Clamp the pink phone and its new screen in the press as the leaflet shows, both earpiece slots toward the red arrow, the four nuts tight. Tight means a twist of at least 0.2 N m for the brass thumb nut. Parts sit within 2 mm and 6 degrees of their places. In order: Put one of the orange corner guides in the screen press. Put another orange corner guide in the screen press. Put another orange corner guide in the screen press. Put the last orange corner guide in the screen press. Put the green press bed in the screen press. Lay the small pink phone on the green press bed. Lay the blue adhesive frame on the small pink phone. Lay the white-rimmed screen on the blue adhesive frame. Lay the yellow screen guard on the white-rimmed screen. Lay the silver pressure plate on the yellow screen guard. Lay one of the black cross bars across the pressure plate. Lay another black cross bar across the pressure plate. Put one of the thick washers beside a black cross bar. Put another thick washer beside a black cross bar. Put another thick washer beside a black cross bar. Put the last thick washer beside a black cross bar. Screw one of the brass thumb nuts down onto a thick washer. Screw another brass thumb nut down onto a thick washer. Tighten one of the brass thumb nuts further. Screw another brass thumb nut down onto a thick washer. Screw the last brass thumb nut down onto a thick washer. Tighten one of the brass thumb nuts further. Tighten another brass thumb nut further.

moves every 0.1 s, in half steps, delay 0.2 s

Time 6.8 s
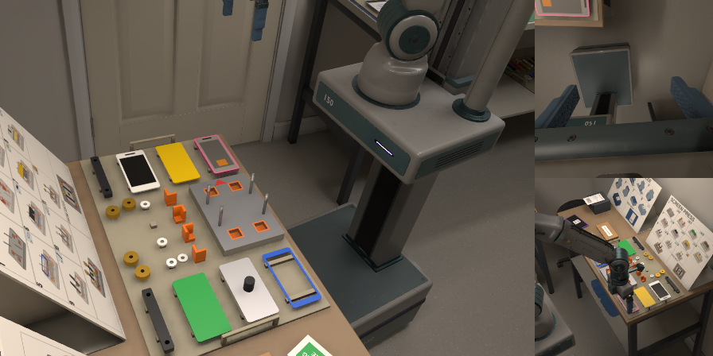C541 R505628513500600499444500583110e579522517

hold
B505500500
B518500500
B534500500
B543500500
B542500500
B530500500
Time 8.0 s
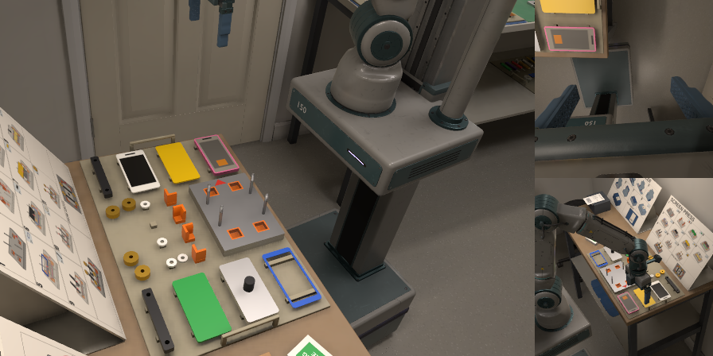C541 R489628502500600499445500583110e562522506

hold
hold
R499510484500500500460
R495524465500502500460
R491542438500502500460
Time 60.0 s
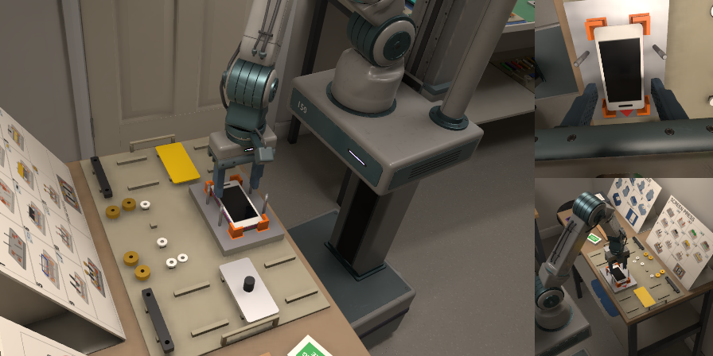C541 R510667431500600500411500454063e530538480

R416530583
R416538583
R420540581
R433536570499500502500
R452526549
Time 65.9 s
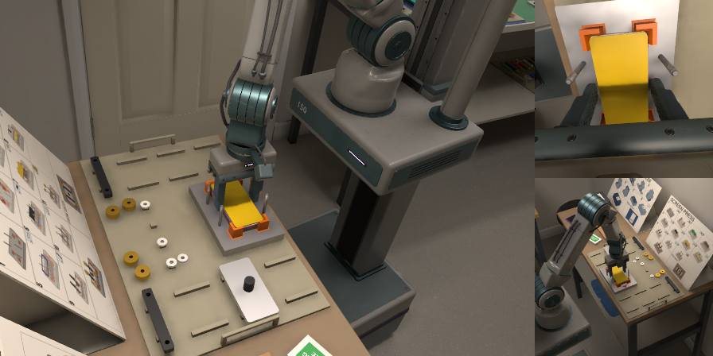C541 R512676430500600501411500454063e526543473

R505444475
R510454446
R515480414
R518504391500500500465
R520520385
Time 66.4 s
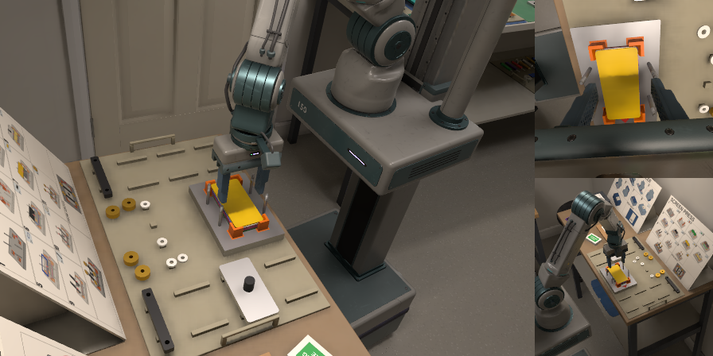C541 R513665421499600501411500454063e531539476

R519526390497500501500
R520526393
R517524408
R512518436
R506510463
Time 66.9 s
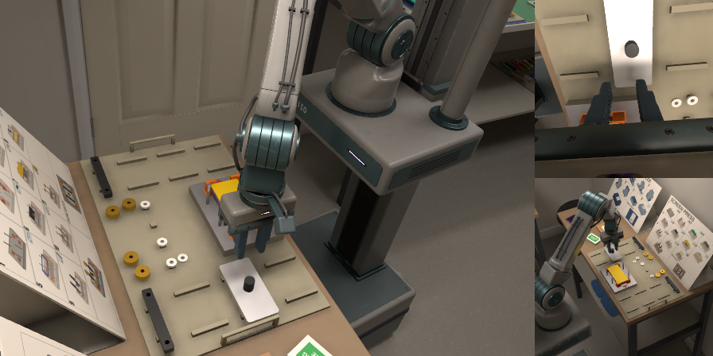C541 R519670392499600500412500453028e529551457

hold
hold
hold
R500500500
hold
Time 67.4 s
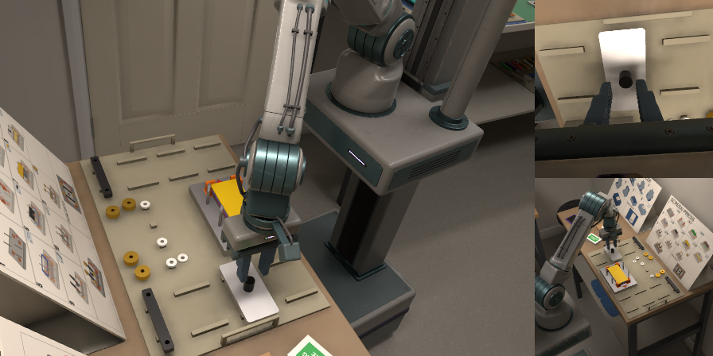C541 R520672385499600500412499453028e529556451

R500508500
R497524501
R496536499501500498500
R498538499
R500526500
R500512500
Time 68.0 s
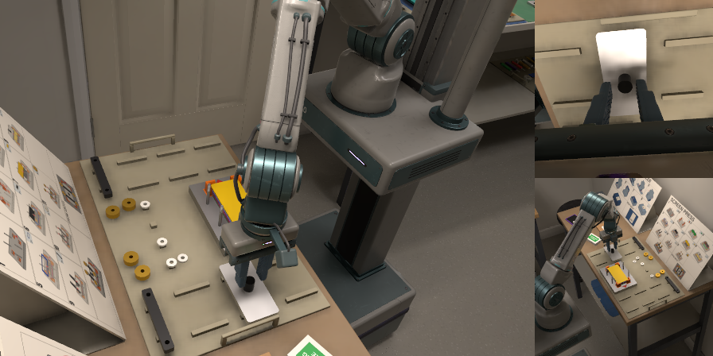C541 R520677385500600500412500453028e528559449

hold
hold
R502500501500500500484
hold
hold
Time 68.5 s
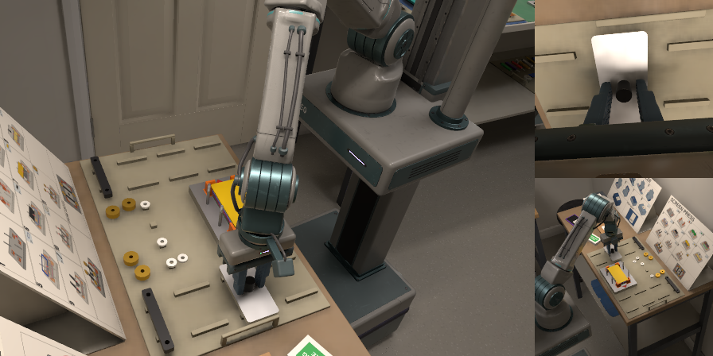C541 R519680384500600500412500453028e527561447

hold
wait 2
R499482502
R499460502
R497436508
R496426519
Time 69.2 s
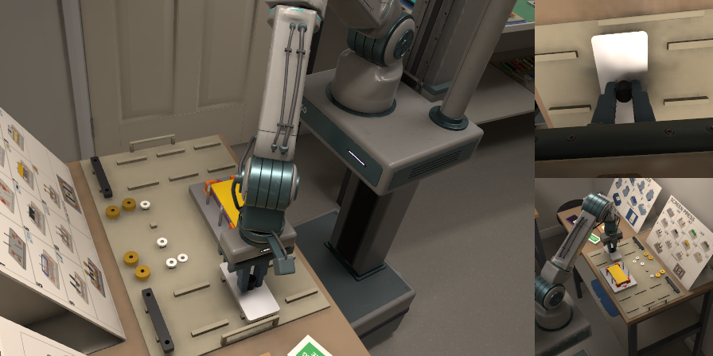C541 R520678385500600500412500453017e527560448

R492432548
R487450579
R483472600
R482488609
R482496611
